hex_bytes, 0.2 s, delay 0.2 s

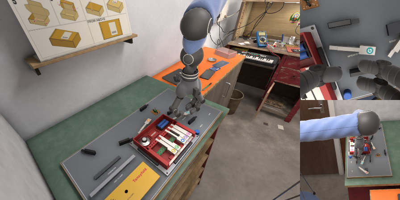R 140 456 498, 3 100 1, 89 -3 46, 22, tips 0 -23 158, 15 22 160, -15 22 160. Camera 524, -3 60 80, 100 4 0

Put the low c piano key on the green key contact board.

97B98785A8297F99E5DB0800800800800800800800800800
